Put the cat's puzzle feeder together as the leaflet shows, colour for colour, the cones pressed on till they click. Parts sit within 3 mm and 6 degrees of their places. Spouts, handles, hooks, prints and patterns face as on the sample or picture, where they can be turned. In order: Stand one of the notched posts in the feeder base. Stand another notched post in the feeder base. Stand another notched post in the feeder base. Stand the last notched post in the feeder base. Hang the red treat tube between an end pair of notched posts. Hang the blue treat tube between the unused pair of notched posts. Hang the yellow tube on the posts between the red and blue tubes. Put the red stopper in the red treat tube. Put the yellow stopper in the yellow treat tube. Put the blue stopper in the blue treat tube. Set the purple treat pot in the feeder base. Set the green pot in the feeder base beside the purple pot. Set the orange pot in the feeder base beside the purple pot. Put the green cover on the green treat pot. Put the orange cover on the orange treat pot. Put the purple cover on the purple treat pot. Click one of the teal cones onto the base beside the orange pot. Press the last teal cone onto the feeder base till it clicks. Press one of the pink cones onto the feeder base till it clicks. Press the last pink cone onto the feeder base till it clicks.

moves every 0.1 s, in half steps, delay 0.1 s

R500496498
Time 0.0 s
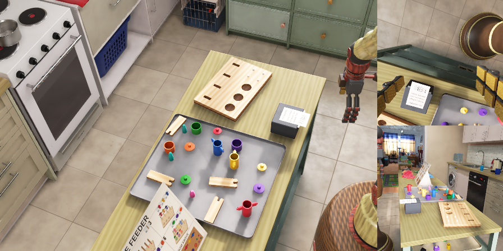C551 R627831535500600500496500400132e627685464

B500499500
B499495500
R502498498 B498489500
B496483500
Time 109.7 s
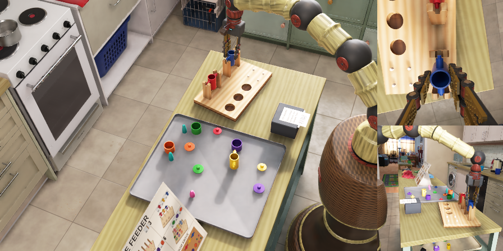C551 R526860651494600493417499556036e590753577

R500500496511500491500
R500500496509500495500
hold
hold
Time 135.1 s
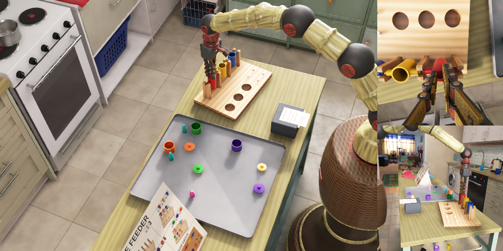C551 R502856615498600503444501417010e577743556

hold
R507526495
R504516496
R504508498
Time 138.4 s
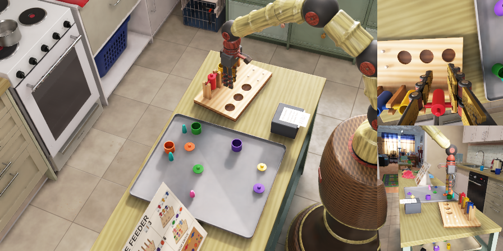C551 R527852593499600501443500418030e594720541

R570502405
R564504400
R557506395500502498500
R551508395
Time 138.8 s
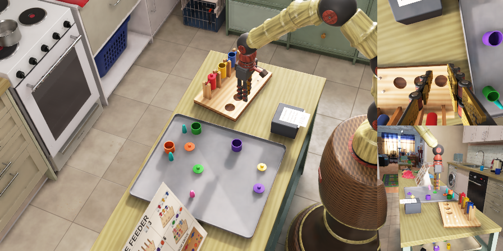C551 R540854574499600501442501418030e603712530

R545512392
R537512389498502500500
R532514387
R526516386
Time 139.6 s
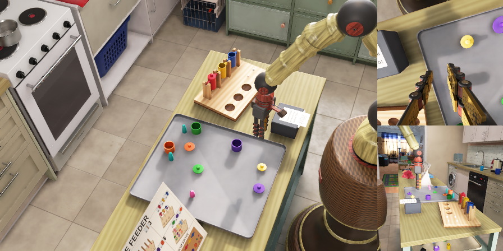C551 R551862529500600502441501419030e608707510

R496538397
R495542413
R496540441
R495532469
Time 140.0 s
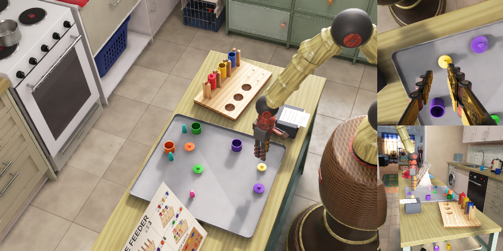C551 R551870511501600501441501420030e602711504

hold
R500502500
R502496502
R502498500500502500500
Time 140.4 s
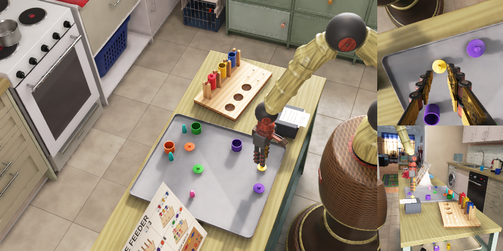C551 R550873509500600500441500420030e601712504

hold
hold
hold
hold
hold
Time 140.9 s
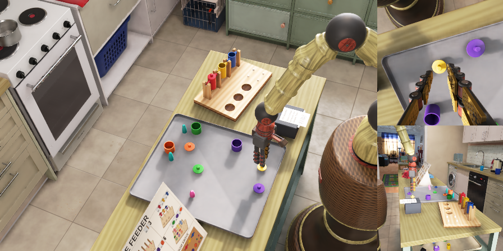C551 R550873509500600500440501420030e600712504

R504496504
hold
hold
hold
R504514502
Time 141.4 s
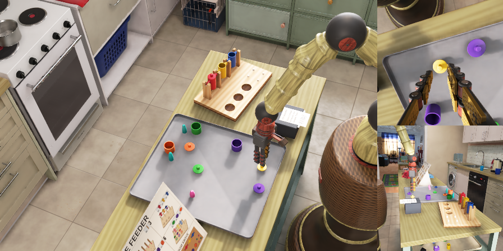C551 R550873510500600500440501420030e600712504

R504532502
R504544502
R502542502
R502532502
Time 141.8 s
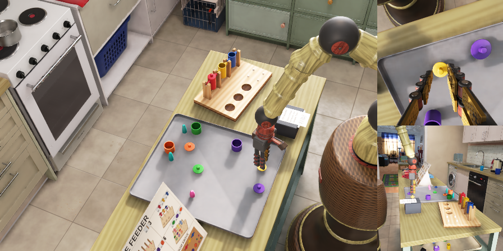C551 R550881510501600500440501420030e594717505

R504522500
R504510500
hold
hold
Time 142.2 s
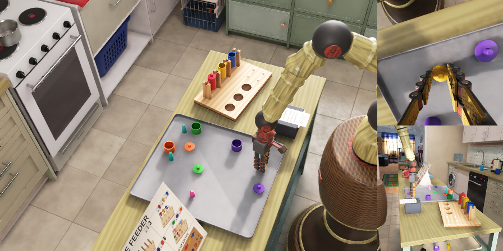C551 R551884510501600500440501420030e592719505

R502498502500498502470
hold
R502498500500500500500
R500496500
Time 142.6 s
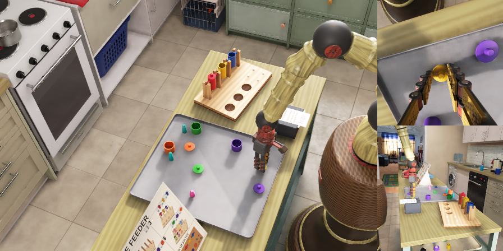C551 R551884510500600500441500420030e592720505

hold
hold
hold
hold
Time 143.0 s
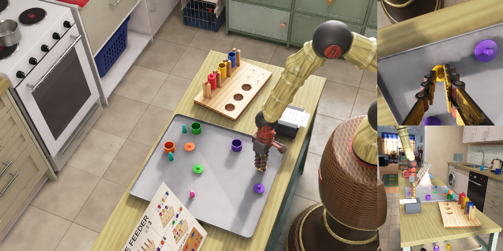C551 R551884510500600501440501420012e592720505

hold
hold
hold
hold
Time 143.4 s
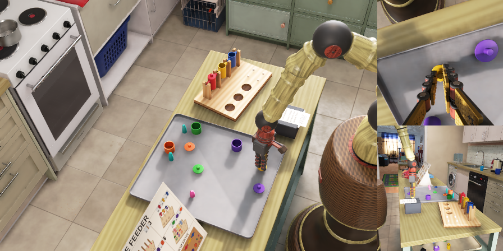C551 R551884510500600501440501420011e592720505

hold
hold
R498482516
R492466535
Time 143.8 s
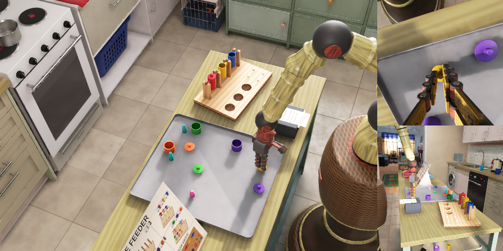C551 R551883511500600501440501420010e593719505

R484454563
R479456584
R472456598500498500500
R473458604
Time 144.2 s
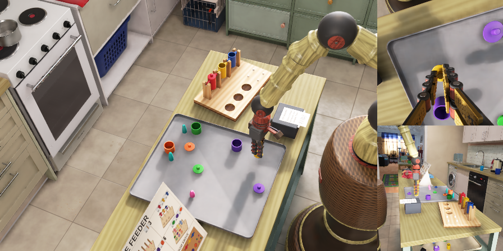C551 R546875526500600499441500419010e597715513

R471460604
R473464604
R473464604
R473466606502498500500
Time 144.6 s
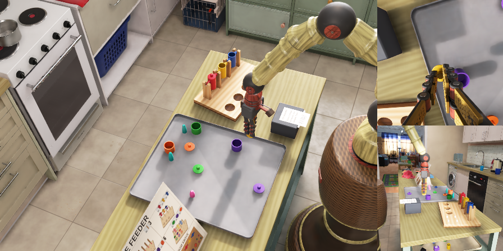C551 R540867547500600499441499419010e597715522

R471466606
R471468604
R471468604
R471468604
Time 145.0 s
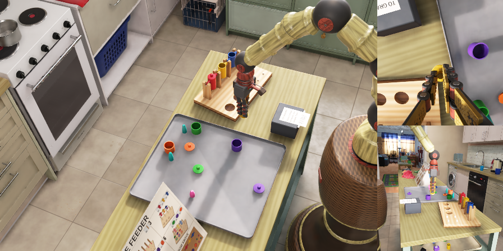C551 R533861569500600499442499419010e596717531

R474468602502498500500
R474470602
R471470604
R471472604502498502500
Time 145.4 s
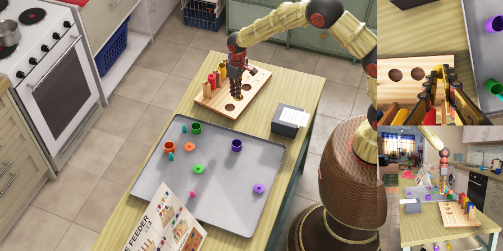C551 R527856590500600499442500418010e593722541

R471472604
R474474602
R471474604
R472476602
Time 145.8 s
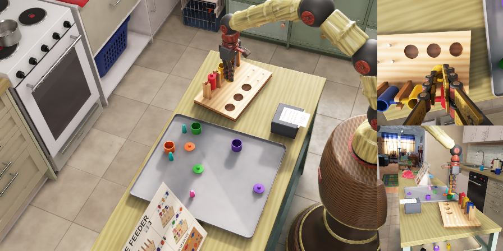C551 R521851612500600499443499418010e589729552

R474478600502498500500
R477484592
R483492571
R489500545
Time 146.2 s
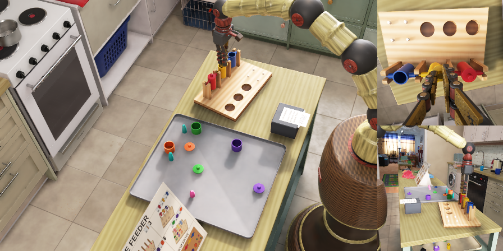C551 R515848631500600499444499417010e585740563

R496498520
R500496504
hold
hold
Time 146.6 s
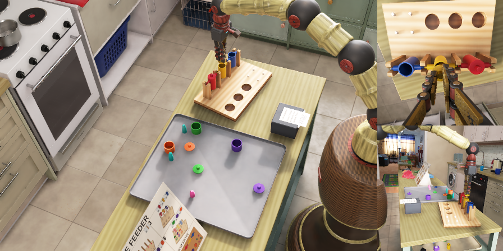C551 R514848633500600500444500417010e585742564

hold
hold
R502496496
hold
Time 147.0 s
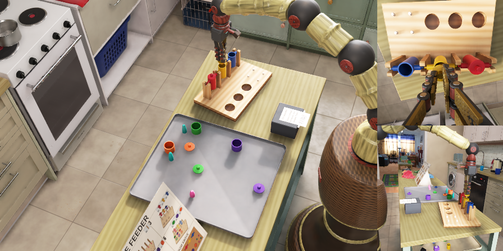C551 R514849633500600500444500417010e584742564

R503496494
hold
hold
hold
R502508498
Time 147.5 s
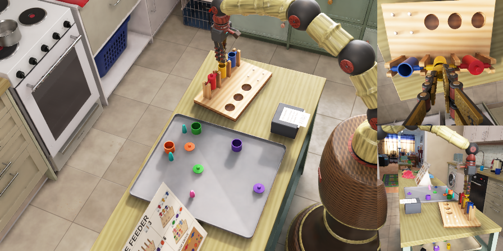C551 R514849633500600500444500417010e584742564

R502520498
R502524498
R500516498
R502508498502500502500
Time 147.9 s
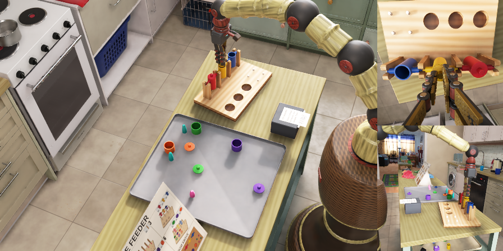C551 R514853633500600500444500417010e584744565

R502506496
R504508496
R505516494
R505524494
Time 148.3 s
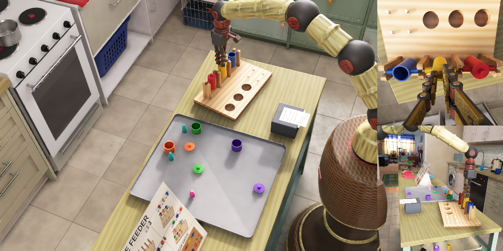C551 R514855633499600501444500417010e584745565

R505526494
R507534493
R509542491
hold
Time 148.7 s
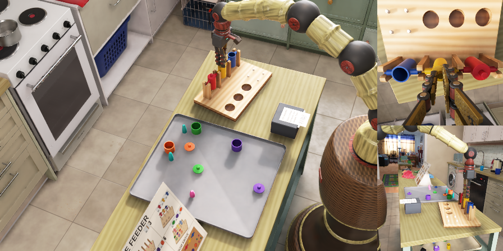C551 R514855633498600502444501417010e583745565

hold
R507532495
R504520496
R502510498
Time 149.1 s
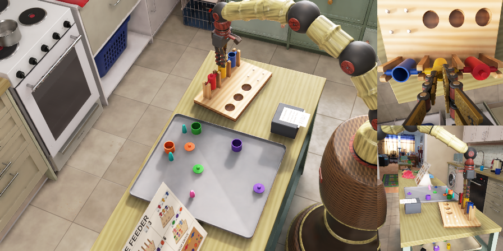C551 R514855633499600501444501417010e583745565

R502502498
R502500498
hold
hold
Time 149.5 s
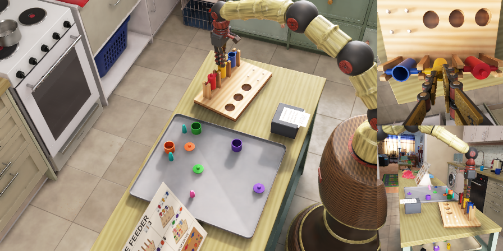C551 R514855633500600501444500417010e583745565

R504494496500500500500
hold
hold
hold
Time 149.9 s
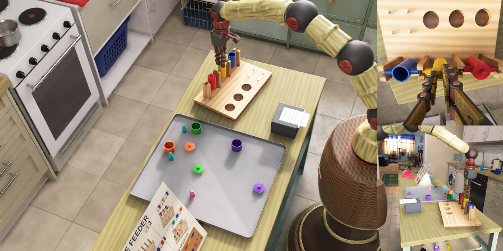C551 R514855633500600500444500417010e583745565

R502494496500500500520
hold
hold
hold
hold
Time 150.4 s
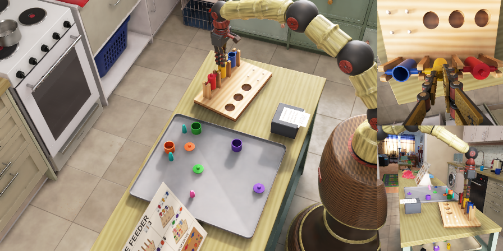C551 R514855633500600500444500417015e583745565

hold
hold
hold
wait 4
R502488498
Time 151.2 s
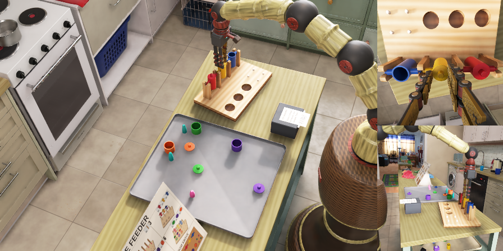C551 R514855633500600500444500417030e583745565

R502470496500502502500
R497450486500506502500
R488436459500516500500
R475440431500524500500
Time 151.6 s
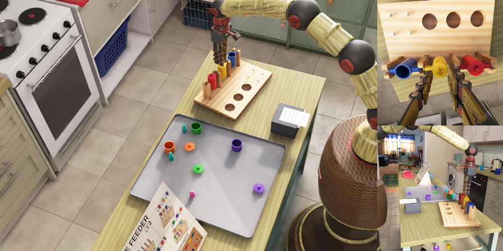C551 R513847630499600500440500420030e585740562

R463460408500530500500
R460484395500530500500
R459498391500530498500
R460504394498530500500
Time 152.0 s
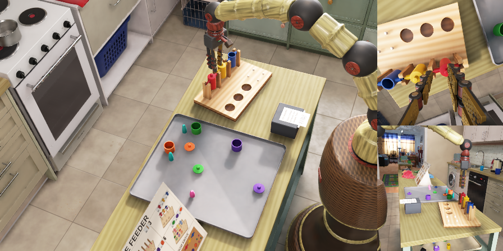C551 R505843610500600501424501435030e582732550

R460508394498530500500
R460510394498530500500
R461512392500530500500
R460512394500530502500
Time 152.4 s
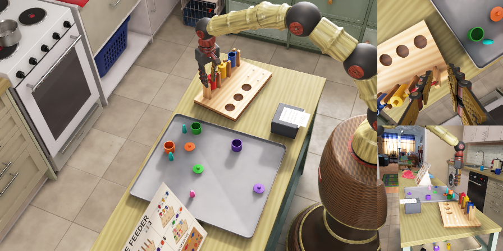C551 R497846589500600501412501452030e578730540

R460512394498530502500
R460514394498530500500
R460516394498530500500
R460518394500530500500
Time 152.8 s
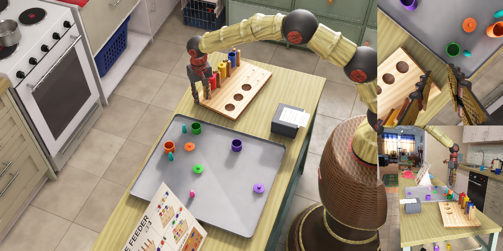C551 R489849567500600501404501472030e574730531

R460518394500530502500
R460518394500530502500
R462518396498530502500
R462518396498528500500
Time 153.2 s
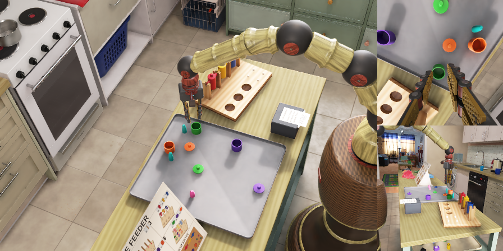C551 R480854546500600501400500493030e569733521

R460518395498528500500
R458518395500530502500
R460520395500530502500
R462520396500530502500
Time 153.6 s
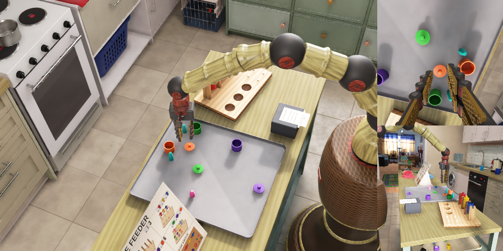C551 R472858524501600501401500514030e563737511

R462520398498530502500
R462522398498530502500
R460522399498530502500
R462522398498530500500
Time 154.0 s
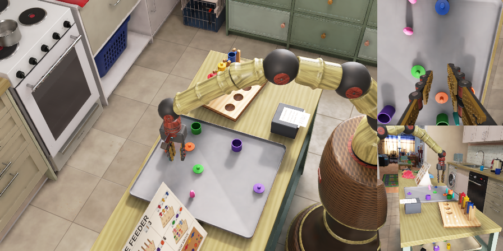C551 R464863503500600501406500535030e557744501

R462522398498530500500
R462524400500530502500
R465526406500528502500
R470526419498524502500
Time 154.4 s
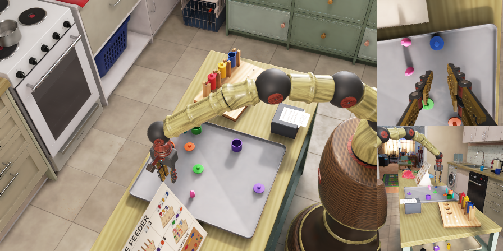C551 R456869482501600501415500553030e551754490

R478522441498518502500
R487516465498512502500
hold
R502498498500502502500
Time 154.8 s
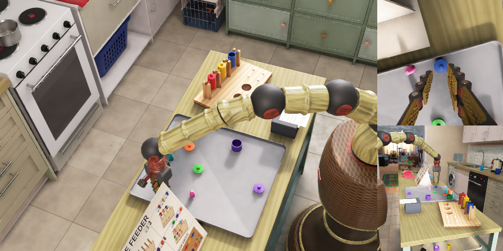C551 R452873473501600500421501561030e548761485

hold
hold
R502514504
R499530506
